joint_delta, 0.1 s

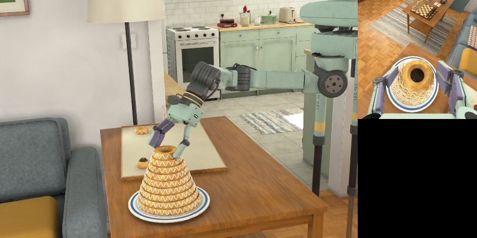R joints 29 95 -77 71 -114 71 29, 996 86 179, 64 7 -76, 23 -97 11, 87. Torso joints 619. Base. Camera 1523 1100 614, -47 -83 -29, -86 51 -5

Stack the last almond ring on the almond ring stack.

R507514510512511515503500 B500500500
